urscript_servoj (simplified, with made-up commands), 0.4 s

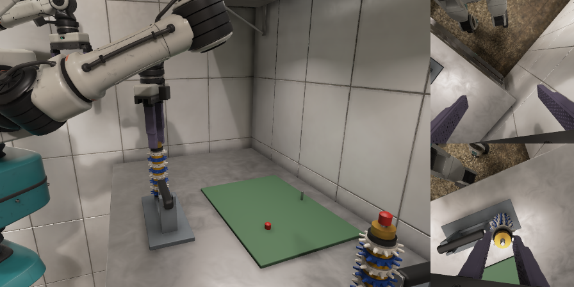R joints 133 55 -121 120 113 -84 135, 374 -244 1055, 0 0 -100, 98 20 0, 40. L joints 126 26 -94 87 122 -103 64, 427 107 1200, 0 0 -100, 0 100 0, 128. Torso joints 389. Base. Camera -247 -697 1272, 88 38 -29, 39 -92 -1
right: servoj([2.3289, 0.9591, -2.1172, 2.0990, 1.9747, -1.4618, 2.3646])
right: rq_move(176)
left: servoj([2.1989, 0.4551, -1.6443, 1.5224, 2.1305, -1.7952, 1.1126])
left: rq_move(0)
set_torso([0.389])
set_base([0.000, 0.000, 0.0000])

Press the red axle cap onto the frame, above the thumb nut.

right: servoj([2.3670, 0.9827, -2.0824, 2.0699, 2.0161, -1.5367, 2.2973])
left: servoj([2.1992, 0.4541, -1.6442, 1.5220, 2.1307, -1.7953, 1.1132])
set_base([0.000, 0.000, 0.0004])
